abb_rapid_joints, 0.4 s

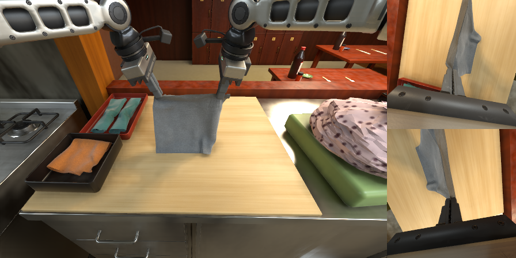R joints 116 21 -112 75 112 -71 -40, 560 -80 187, 21 13 -97, 98 -3 21, 2. L joints 111 29 -106 76 113 -70 -51, 566 106 188, 20 -28 -94, -98 3 -22, 2. Torso joints 475. Base. Head 0 40. Camera 125 0 416, 77 0 -64, 0 -100 0
T_ROB_R: MoveAbsJ [115.9,20.6,-112.2,74.7,112.2,-71.3,-39.9], vmax, fine, tool0;
T_ROB_R: g_MoveTo 2.1;
T_ROB_L: MoveAbsJ [111.2,29.2,-105.9,75.6,113.2,-69.7,-50.6], vmax, fine, tool0;
T_ROB_L: g_MoveTo 1.8;
Set_torso [474.8];
Set_base [0.0,0.0,0.0];
Set_head [0.0,39.9];

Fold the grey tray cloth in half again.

T_ROB_R: MoveAbsJ [119.0,20.0,-110.7,72.6,113.0,-74.0,-40.9], vmax, fine, tool0;
T_ROB_R: g_MoveTo 3.0;
T_ROB_L: MoveAbsJ [114.8,28.1,-104.9,73.8,113.5,-72.7,-50.3], vmax, fine, tool0;
T_ROB_L: g_MoveTo 2.9;
Set_torso [473.8];
Set_base [-0.1,0.0,0.0];
